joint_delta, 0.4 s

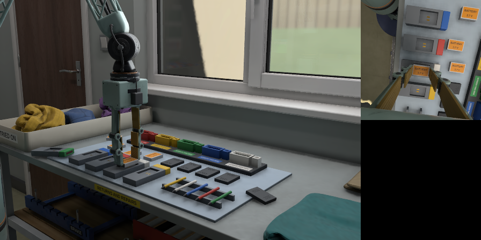R joints 53 26 129 0 25 -143, 367 -454 63, 0 0 -100, 100 1 0, 58. Torso joints 19. Base. Camera -403 -1354 439, 73 64 -22, 66 -75 0

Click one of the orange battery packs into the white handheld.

R500513504500483500488
